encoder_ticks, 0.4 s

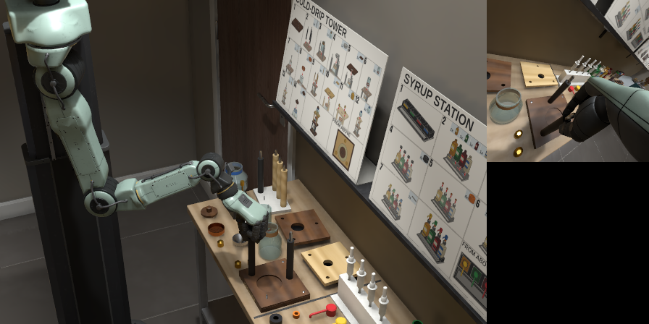R joints -67 4 110 -15 -81 22, 312 461 168, 0 0 -100, 74 68 0, 7, tips 17 35 149, 23 70 150, 8 53 86, -14 49 76. Torso joints 757. Base. Camera 1899 -165 1520, -79 30 -54, 36 93 -1
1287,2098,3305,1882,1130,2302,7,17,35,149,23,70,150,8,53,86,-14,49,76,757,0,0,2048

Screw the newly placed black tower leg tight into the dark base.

1286,2099,3305,1882,1128,2303,14,17,31,149,23,76,150,8,52,86,-14,49,76,757,0,0,2048
